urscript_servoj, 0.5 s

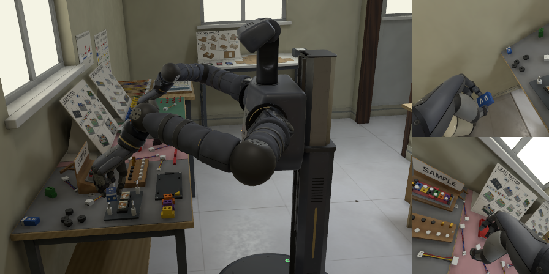R joints 98 57 -80 125 -113 96 -101, 490 -226 171, 0 0 -100, 97 -26 0, 30, tips 16 15 124, 15 78 125, 6 43 75, -10 40 66, -22 39 60. L joints 126 76 -112 118 -108 77 -122, 502 368 173, 0 0 -100, -96 -26 0, 11, tips 15 -29 124, 15 -65 125, 7 -45 63, -10 -43 56, -22 -42 51. Torso joints 532. Base. Camera 232 1289 659, 2 -94 -35, -100 -1 -4
servoj([1.7159, 1.0002, -1.3969, 2.1886, -1.9784, 1.6702, -1.7582]) # right
rq_move(175) # right
set_thumb([0.016, 0.015, 0.124]) # right
set_index([0.015, 0.078, 0.125]) # right
set_middle([0.006, 0.043, 0.075]) # right
set_ring([-0.010, 0.040, 0.066]) # right
set_little([-0.022, 0.039, 0.060]) # right
servoj([2.2016, 1.3276, -1.9562, 2.0582, -1.8788, 1.3448, -2.1302]) # left
rq_move(226) # left
set_thumb([0.015, -0.029, 0.124]) # left
set_index([0.015, -0.065, 0.125]) # left
set_middle([0.007, -0.045, 0.063]) # left
set_ring([-0.010, -0.043, 0.056]) # left
set_little([-0.022, -0.042, 0.051]) # left
set_torso([0.532])
set_base([0.000, 0.000, 0.0000])

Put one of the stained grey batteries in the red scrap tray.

servoj([1.7170, 1.0055, -1.3947, 2.1931, -1.9757, 1.6710, -1.7591]) # right
rq_move(176) # right
set_thumb([0.015, 0.015, 0.124]) # right
set_middle([0.006, 0.043, 0.074]) # right
set_ring([-0.010, 0.040, 0.065]) # right
set_little([-0.021, 0.038, 0.060]) # right
servoj([2.2475, 1.3169, -2.0082, 2.0547, -1.8708, 1.3333, -2.1246]) # left
rq_move(255) # left
set_thumb([0.017, -0.043, 0.120]) # left
set_index([0.017, -0.052, 0.121]) # left
set_ring([-0.010, -0.042, 0.056]) # left
set_little([-0.021, -0.041, 0.051]) # left
set_base([0.000, 0.000, 0.0336])
